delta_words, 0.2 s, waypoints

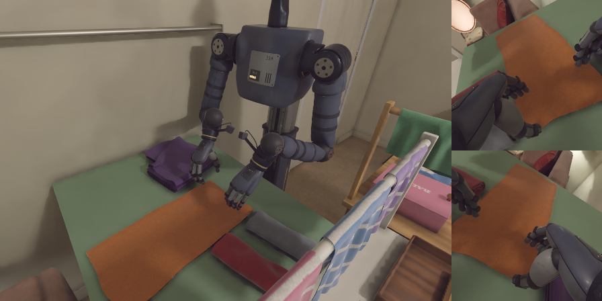R -47 561 724, 26 96 -7, -70 14 -70, 66, tips 15 6 124, 21 87 125, 4 88 125, -13 87 122, -27 88 110. L 57 562 620, -7 96 26, 70 -14 70, 66, tips 15 -6 124, 21 -87 125, 4 -87 125, -12 -88 122, -28 -90 109. Base. Camera 1441, 1 53 85, 100 -3 0

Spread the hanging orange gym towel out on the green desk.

R right 2 down 8 away 2 tipnear 2 tipleft 2 open 1t500500500i500500500m500500500r500500500l500502500 L right 1 down 8 away 3 tipnear 2 tipleft 2t500500500i500500500m500501500r500500500l500500500 B500500500
